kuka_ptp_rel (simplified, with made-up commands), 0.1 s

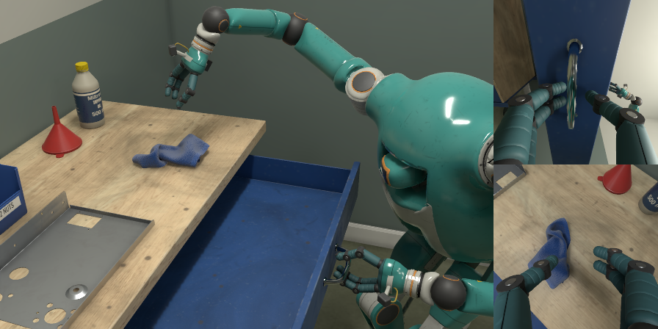R joints 81 110 -35 99 -84 75 -70, 545 -482 1057, 53 -6 -85, -1 -100 6, 50, tips 0 -34 146, 12 33 147, -12 33 147. L joints 0 33 -17 135 -95 20 -65, 355 67 803, 61 -79 -3, 1 -3 100, 27, tips 0 22 146, 12 -21 147, -12 -21 147. Torso joints 377. Camera 952 875 1643, -36 -79 -50, -90 43 -3

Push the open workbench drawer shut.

R: GRIP(50.1)
L: PTP_REL {A1 0.70, A2 -0.63, A3 -0.21, A4 -0.27, A5 -1.73, A6 0.34, A7 1.52}
L: GRIP(26.4)
